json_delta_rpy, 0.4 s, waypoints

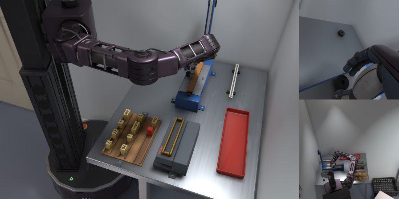R 503 -94 87, -1 -1 -100, -26 96 0, 33, tips 13 16 104, 20 62 105, 5 63 105, -8 33 51, -18 34 45. Base. Camera 350 -996 778, 0 73 -68, 100 1 0

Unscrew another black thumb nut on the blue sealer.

{"arm": {"position": {"x": 18.7, "y": 27.8, "z": -1.2}, "rotation": {"roll": -0.1, "pitch": -0.2, "yaw": -16.9}, "thumb": {"thumb_x": 0.2, "thumb_y": -1.0, "thumb_z": 0.0}, "middle": {"middle_x": 0.0, "middle_y": 0.7, "middle_z": 0.0}, "ring": {"ring_x": 0.0, "ring_y": -0.3, "ring_z": 2.5}, "little": {"little_x": 0.1, "little_y": -0.9, "little_z": 4.4}}, "base": {"forward": 0.0, "left": 0.1, "turn_left": 0.0}}
